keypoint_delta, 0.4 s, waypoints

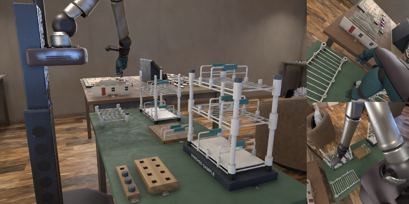R -222 177 1559, -1 100 2, -34 -2 94, 74, tips 15 2 125, 24 91 126, 6 91 125, -10 40 66, -21 39 59. Base. Camera 481, 0 23 97, 100 1 0

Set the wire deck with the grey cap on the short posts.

R429656509500499496502502497t500500500i500500500m500500500r500500501l500500499 B500500500
